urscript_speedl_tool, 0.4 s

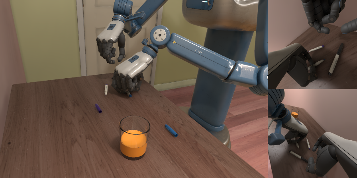R -67 302 879, 12 99 -7, -52 0 -85, 15, tips 25 41 155, 24 93 156, 9 61 105, -14 58 93, -30 55 85. L -8 395 746, 0 100 0, 90 0 43, 0, tips 25 -51 154, 27 -76 156, 9 -64 89, -15 -60 80, -31 -59 72. Camera 394, 3 44 90, 100 -6 0

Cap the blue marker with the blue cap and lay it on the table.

speedl(in_tool([0.102, 0.050, -0.091, -0.02, -0.01, 0.12]), a=5) # right
rq_move(227) # right
set_thumb([0.000, 0.000, 0.000]) # right
set_index([0.000, 0.000, 0.000]) # right
set_middle([0.000, 0.000, 0.000]) # right
set_ring([0.000, 0.000, 0.000]) # right
set_little([0.000, 0.000, 0.000]) # right
speedl(in_tool([-0.035, 0.003, -0.059, 0.09, 0.00, 0.00]), a=5) # left
rq_move(255) # left
set_thumb([0.001, -0.004, 0.001]) # left
set_index([0.001, 0.004, 0.002]) # left
set_middle([0.000, 0.000, 0.000]) # left
set_ring([0.000, 0.000, 0.000]) # left
set_little([0.000, 0.000, 0.000]) # left
